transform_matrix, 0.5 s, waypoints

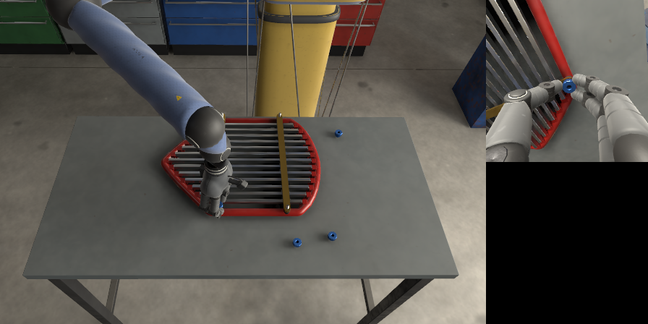R 717 -295 920, 0 0 -100, 90 -44 0, 16, tips 0 -19 176, 15 19 178, -15 19 178. Base. Camera 1266 -232 1881, -59 1 -81, -1 100 1
matrix: 0.444 0.896 0.003 0.717 0.896 -0.444 -0.001 -0.295 0.000 0.003 -1.000 0.920; gripper: 0.016; thumb: 0.000 -0.019 0.176; index: 0.015 0.019 0.178; middle: -0.015 0.019 0.178
base: 0.000 0.000 0.000

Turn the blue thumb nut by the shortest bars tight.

matrix: -0.293 0.956 0.002 0.717 0.956 0.293 -0.002 -0.298 -0.002 0.001 -1.000 0.920; gripper: 0.020; thumb: 0.000 -0.021 0.176; index: 0.015 0.020 0.177; middle: -0.015 0.020 0.178
base: 0.000 0.000 0.001
